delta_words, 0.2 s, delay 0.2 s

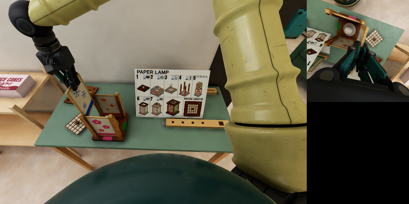R -317 378 392, 1 100 0, -100 1 3, 4. Base. Head -15 52. Camera 745, 0 78 62, 100 0 0

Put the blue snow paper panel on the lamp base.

R right 2 down 76 near 1 tipleft 1 close 4 B500500500
